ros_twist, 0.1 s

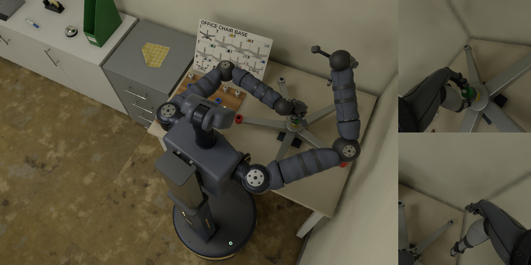R 620 -220 1175, 0 0 -100, 100 0 0, 96, tips 15 -12 123, 21 106 124, 4 106 125, -13 107 122, -28 104 102. L 488 -160 931, 0 -1 -100, -98 18 0, 24, tips 15 -27 124, 24 -67 126, 7 -66 126, -10 -40 66, -22 -40 59. Base. Camera -302 -423 2300, 29 37 -88, 65 -76 -11

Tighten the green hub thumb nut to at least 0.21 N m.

right_twist: {linear: {x: 0.000, y: 0.000, z: 0.000}, angular: {x: 0.00, y: 0.00, z: 0.00}}
right_gripper: {position: 0.096}
right_thumb: {thumb_x: 0.000, thumb_y: 0.000, thumb_z: 0.000}
right_index: {index_x: 0.000, index_y: 0.000, index_z: 0.000}
right_middle: {middle_x: 0.000, middle_y: 0.000, middle_z: 0.000}
right_ring: {ring_x: 0.000, ring_y: 0.000, ring_z: 0.000}
right_little: {little_x: 0.000, little_y: 0.000, little_z: 0.000}
left_twist: {linear: {x: 0.000, y: 0.000, z: 0.000}, angular: {x: 0.00, y: 0.00, z: 0.00}}
left_gripper: {position: 0.008}
left_thumb: {thumb_x: 0.000, thumb_y: 0.030, thumb_z: -0.008}
left_index: {index_x: -0.008, index_y: -0.066, index_z: -0.007}
left_middle: {middle_x: 0.000, middle_y: -0.059, middle_z: -0.007}
left_ring: {ring_x: 0.000, ring_y: 0.000, ring_z: 0.000}
left_little: {little_x: 0.000, little_y: 0.000, little_z: 0.000}
cmd_vel: {linear: {x: 0.000, y: 0.000}, angular: {z: 0.00}}
